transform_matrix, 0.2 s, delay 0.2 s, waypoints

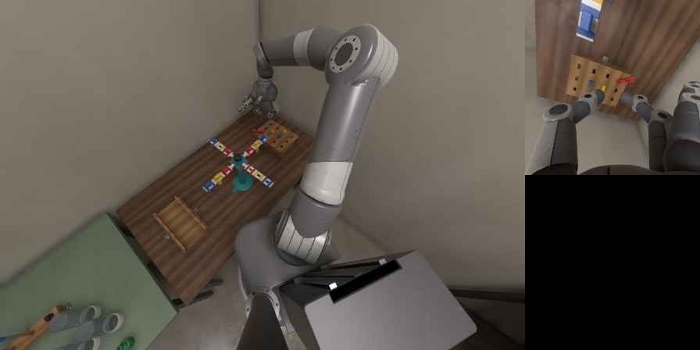R 657 -127 271, 7 0 -100, 70 71 5, 27, tips 0 -26 176, 30 119 162, 0 24 178, -30 125 157. Base. Camera 2 132 869, 47 -18 -86, -36 -93 0
matrix: -0.710 0.701 0.072 0.657 0.702 0.712 -0.004 -0.127 -0.054 0.048 -0.997 0.271; gripper: 0.027; thumb: 0.000 -0.026 0.176; index: 0.030 0.119 0.162; middle: 0.000 0.024 0.178; ring: -0.030 0.125 0.157
base: 0.000 0.000 0.000

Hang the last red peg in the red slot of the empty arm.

matrix: -0.262 0.961 0.093 0.698 0.938 0.276 -0.211 -0.111 -0.228 0.032 -0.973 0.217; gripper: 0.041; thumb: 0.000 -0.033 0.175; index: 0.030 0.121 0.159; middle: 0.000 0.031 0.178; ring: -0.030 0.125 0.156
base: 0.001 0.000 0.000
